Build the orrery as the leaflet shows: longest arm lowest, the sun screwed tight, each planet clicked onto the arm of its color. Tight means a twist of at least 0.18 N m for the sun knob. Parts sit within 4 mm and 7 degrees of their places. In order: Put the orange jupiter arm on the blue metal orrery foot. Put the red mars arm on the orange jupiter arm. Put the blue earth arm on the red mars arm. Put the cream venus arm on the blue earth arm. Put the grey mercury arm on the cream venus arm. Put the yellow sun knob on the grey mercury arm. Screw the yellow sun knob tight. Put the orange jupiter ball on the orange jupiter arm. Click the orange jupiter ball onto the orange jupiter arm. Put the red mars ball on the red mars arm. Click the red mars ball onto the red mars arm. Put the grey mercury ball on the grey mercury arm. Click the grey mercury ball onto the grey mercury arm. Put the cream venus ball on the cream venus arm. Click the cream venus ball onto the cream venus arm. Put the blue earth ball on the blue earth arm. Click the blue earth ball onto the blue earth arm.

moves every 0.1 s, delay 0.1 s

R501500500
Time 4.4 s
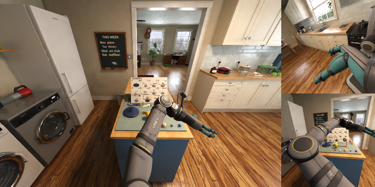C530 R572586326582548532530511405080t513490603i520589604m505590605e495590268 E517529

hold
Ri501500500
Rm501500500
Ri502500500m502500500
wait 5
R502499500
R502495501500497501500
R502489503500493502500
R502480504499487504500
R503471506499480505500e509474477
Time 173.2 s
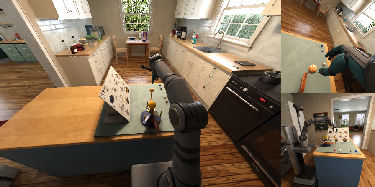C540 R525594396488599508553500585040t513513605i520566605m505566605e535561293 E495539

R503500500500499500500 B498444501
R502500500 B497437501
B497432500
B497431501
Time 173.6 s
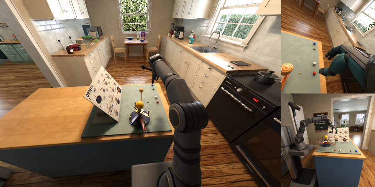C540 R524594396488599508552500585040t513513605i520566605m505566605e531561292 E495539

B497434501
B497440501
B498448500
B499459500
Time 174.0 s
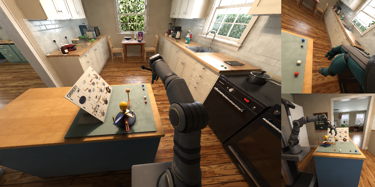C540 R524594396488599508552500585040t513513605i520566605m505566605e531561292 E495539

B499473500
B499487501
B500495503
B500496509
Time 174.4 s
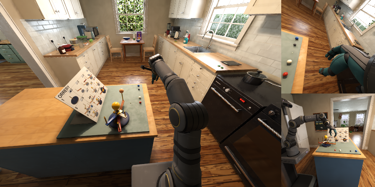C540 R524594396488599508552500585040t513513605i520566605m505566605e534561293 E495539

R500500501 B500491516
B500486524
B501482531
B501479538
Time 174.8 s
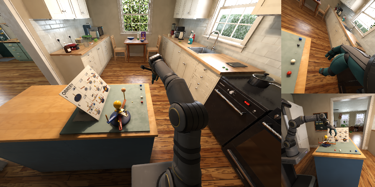C540 R524594396488599508552500585040t513513605i520566605m505566605e534561292 E495539

B501474545
B501470552
B502467559
B502464564
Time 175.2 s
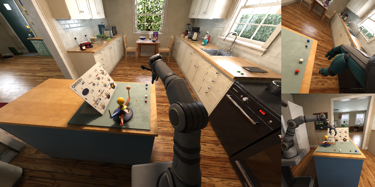C540 R524594396488599508552500585040t513513605i520566605m505566605e533561293 E495539

B502461569
B503458574
B503455579
B504453582
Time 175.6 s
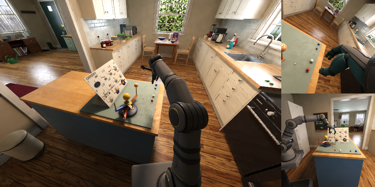C540 R524594396488599508552500585040t513513605i520566605m505566605e533561293 E495539

B504451585
B504450588
B504449591
B504448592
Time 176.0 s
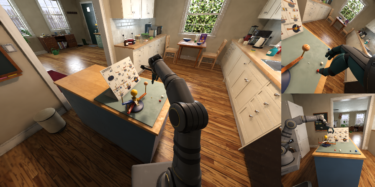C540 R524594396488599508552500585040t513513605i520566605m505566605e533561292 E495539

B504447593
B504447593
B505448592
B505448591
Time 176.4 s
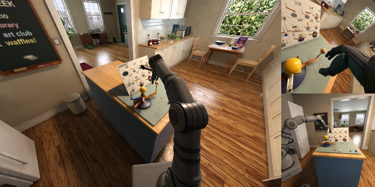C540 R524594396488599508552500585040t513513605i520566605m505566605e533561293 E495539

B504449589
B504450587
B504452584
B503454581
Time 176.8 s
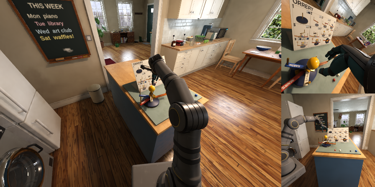C540 R524594396488599508552500585040t513513605i520566605m505566605e534561293 E495539

B503457577
B503459572
B503462567
B502465561
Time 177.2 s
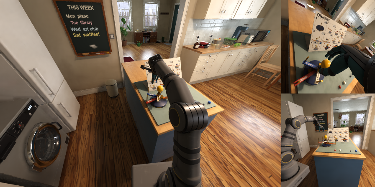C540 R524594396488599508552500585040t513513605i520566605m505566605e533561292 E495539

B501469555
B501472549
B501476543
B501480536
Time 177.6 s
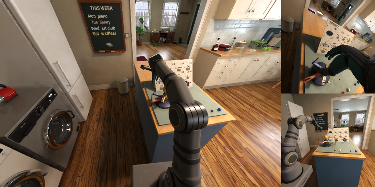C540 R524594396488599508552500585040t513513605i520566605m505566605e533561293 E495539

B500484528
B500488521
B500492513
hold
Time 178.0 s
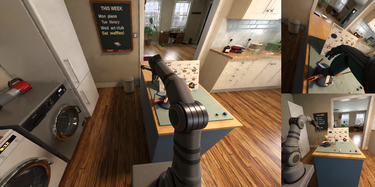C540 R524594396488599508552500585040t513513605i520566605m505566605e534561293 E495539

B500491501
B499479500
B498462500
B497449500
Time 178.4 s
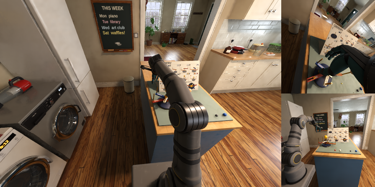C540 R525594396488599508552500585040t513513605i520566605m505566605e533561292 E495539

B496441500
B496438500
B496440499
B497447500
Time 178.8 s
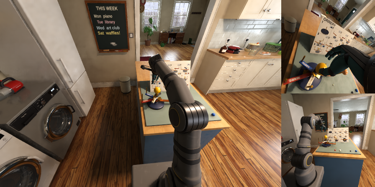C540 R524594396488599508552500585040t513513605i520566605m505566605e531561292 E495539

B498459500
B499475500
hold
hold
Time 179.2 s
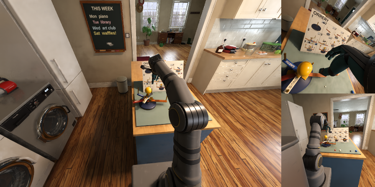C540 R524594396488599508552500585040t513513605i520566605m505566605e533561292 E495539

hold
hold
hold
hold
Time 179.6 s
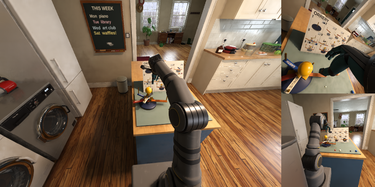C540 R524594396488599508552500585040t513513605i520566605m505566605e534561292 E495539

hold
R506503496501497501500t500504500i500496500m500496500
R512506490501494503500i500498500m500498500
R522512481502489505500t500502500m500498500
R530517474503485507500t500503500i500499500m500498500
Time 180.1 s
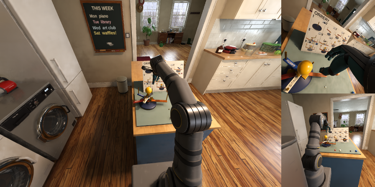C540 R526595394487599508549500587035t513516605i520563605m505564605e535560291 E495539

R537523467503481509500t500508499i500496500m500496499
R541528464504479510500t500502500i500499500m500499500
R544532462504478510500t500499500i500499500
R545535462504478510500m500501500
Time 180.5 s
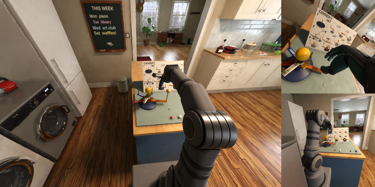C540 R535602385476597507532501595029t513520604i520561605m505561605e539555279 E495539

R546540462504478510500
R545543463505477511500
R544547464505478511500
R542549465506478511500
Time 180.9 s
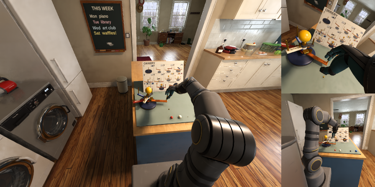C540 R548614373465594504510499600032t513517604i520561605m505562605e541554273 E495539

R540551466505479510500
R538553467505479510500
R532551471504481508500
R525548476504484507500
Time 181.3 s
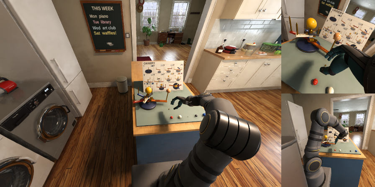C540 R560629363455589500488494599032t513517604i520561605m505562605e549556276 E495539

R514541483
R505533489501494503500
R500522494
hold
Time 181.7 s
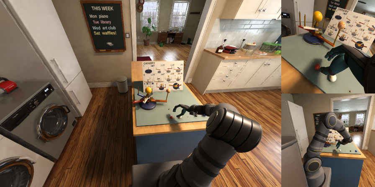C540 R564642357450587497477491597032t513517604i520561605m505562605e559561282 E495539

hold
hold
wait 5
R494505501t500502500
R489510501t500506499i500498500m500498500
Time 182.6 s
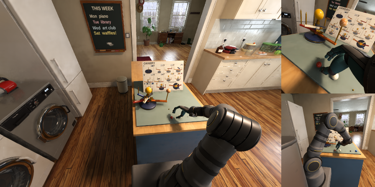C540 R564643357450587496477491597032t513517604i520561605m505562605e559561282 E495539

R485515501t500502500
R486517501t500503500m500499500
R489517500t500498500m500499500
R493516500
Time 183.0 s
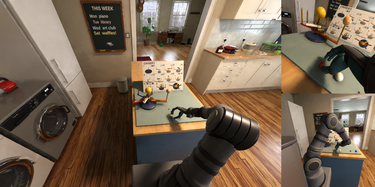C540 R560647357450587496477491597027t513520604i520560605m505560605e559561283 E495539

R496511500
R498507500
hold
Rt500502500i500497500m500498500
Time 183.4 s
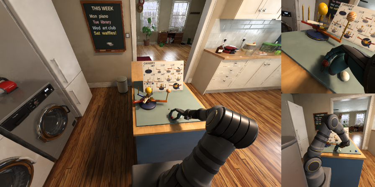C540 R559651357450587496477491597028t513519604i520559605m505560605e560562284 E495539

Rt500508500i500492500m500492500
Rt500505500i500496500m500496500
Rt500505499
Rt501509498i499496499m500496499
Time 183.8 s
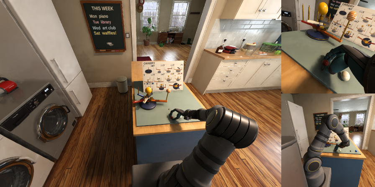C540 R559651357450587496477491597018t513524604i520554605m505555605e560562284 E495539

Rt501507499i499496499
Rt500503499i500498499m500498499
Rt500504499i500498499m500498499
Rt500506498i500497499m500497499
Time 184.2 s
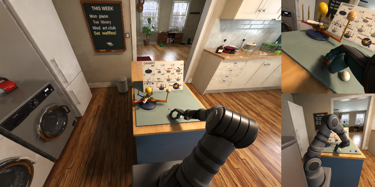C540 R559651357450587496477491597015t513526604i520553605m506554605e560562284 E495539

hold
Rt500507498
hold
hold
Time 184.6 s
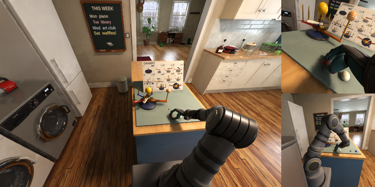C540 R559651357450587496477491597014t513526603i520553605m506554605e560562284 E495539

hold
hold
R500500501
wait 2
R499492501
R498484502
R494476503500501500500
R488471505500503500500
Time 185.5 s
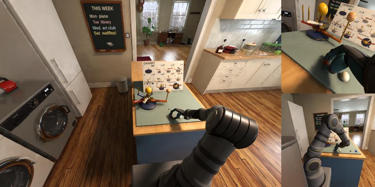C540 R558649357450587496477491597014t513526603i520553605m506554605e558561283 E495539

R477465509500505500500
R466459514500508500500
R456453518500509500500
R450450519500511500500
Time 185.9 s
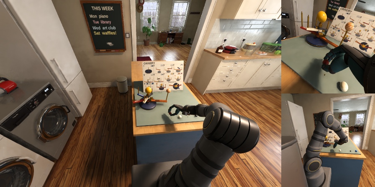C540 R553640359451587498481491598014t513527603i520553605m506554605e553558280 E495539

R447449520500511500500t501508498i499496499m499496498
R446450521500512500500t501509498m499495498
R443454522501512500500t502511497i499495499m500494498
R440458524501513500500
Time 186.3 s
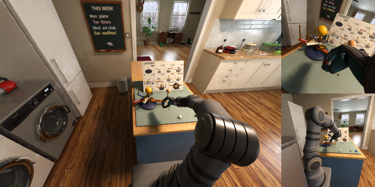C540 R538625365451587503492491599014t513527604i520553605m505554604e542554272 E495539

R436465525501514500500t501511497i499494499
R433472526500514501500
R431480527500515501500
R430486527500515501500
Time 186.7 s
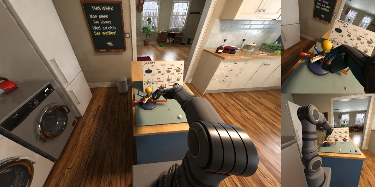C540 R521614373453587510505492600013t513527604i520553605m506554605e536553268 E495539

R431491527501515501500
R434494527502515501500
R444496523503512501500
R457497518502510501500
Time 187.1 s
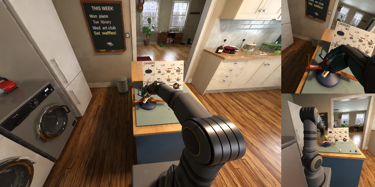C540 R500611381455588516520493598013t513527604i520553605m506554605e536554273 E495539

R474499511
R487499506t500509497i499495498m499495498
Rt500507498i499496499m500496499
hold
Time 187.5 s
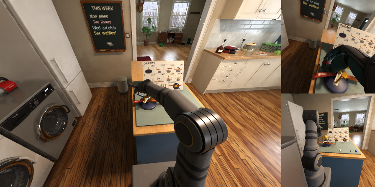C540 R489611385455587521528491596013t513527604i520553605m505554605e533555279 E495539

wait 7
R501500500
hold
hold
R496502503
R491504505
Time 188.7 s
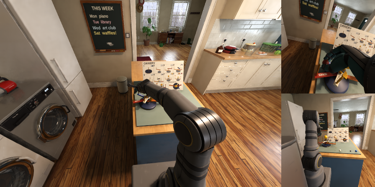C540 R489611385455587521529491595014t513527604i520553605m506554605e533555279 E495539

R489506506
R489507506
R493507504
R496508503
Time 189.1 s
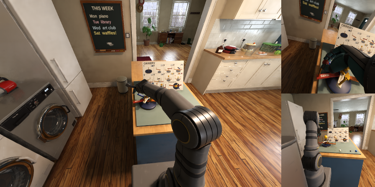C540 R487612387455587521529491595014t513527604i520553605m506554605e532556281 E495539

R499507501
R500507501
hold
R501503500
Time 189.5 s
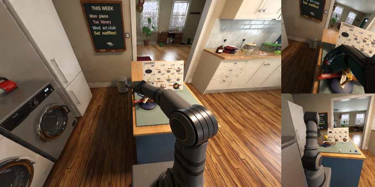C540 R485614387455587521529491595014t513527604i520553605m506554605e532557282 E495539

hold
R501502500t500509497m499495498
Rt500511497i500495498
Rt500511496
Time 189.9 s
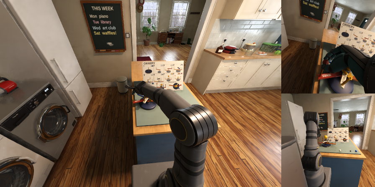C540 R485615387455587522528491595014t513527604i520553605m505554605e532557282 E495539

Ri499494498
hold
hold
R501499501
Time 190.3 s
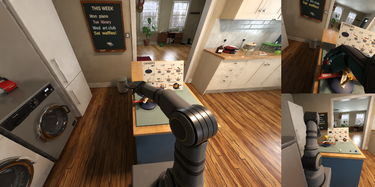C540 R485615387455587522528491595013t513527603i520553605m505554605e532557282 E495539

R501497502
R501499502
R501502501t500508498i499495499
Rt500506498i500496499m500497499
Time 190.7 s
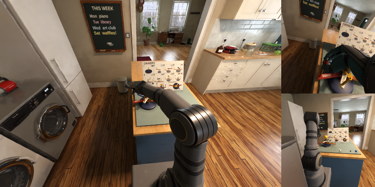C540 R485615387455587521529491595013t513527603i520553605m505554605e532557283 E495539

hold
Rt500507498
Ri499497499
R501500501
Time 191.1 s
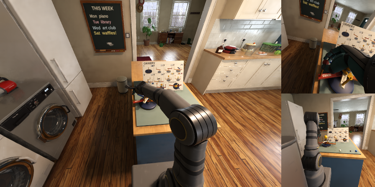C540 R485615387455587521529491595014t513527604i521552605m505554605e532557283 E495539

hold
hold
hold
R501501500
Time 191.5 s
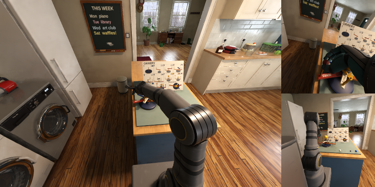C540 R485615387455587521529491595014t513527604i520553605m505554605e532557283 E495539

R501502500
R501503500
hold
hold
